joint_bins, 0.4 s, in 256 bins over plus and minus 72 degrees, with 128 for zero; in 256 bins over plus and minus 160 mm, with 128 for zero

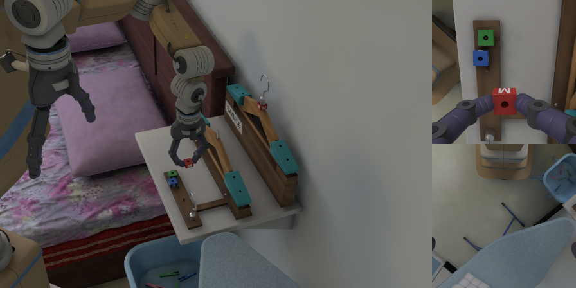R joints 153 -13 -108 79 -65 67 97, 284 12 537, 0 0 -100, 0 100 0, 126, tips 0 -74 146, 0 74 147. L joints 71 72 -103 100 -60 -11 -17, 284 473 111, 0 0 -100, 68 73 0, 16, tips 0 17 145, 0 -15 146. Torso joints 710. Base. Camera 742 -504 1108, -27 70 -65, 92 40 4

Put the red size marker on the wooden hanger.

128 128 128 128 128 128 128 255 128 128 128 128 128 128 141 140 135 113 111 141 104 2 128 128 128 128 128 128 128 128 128 128
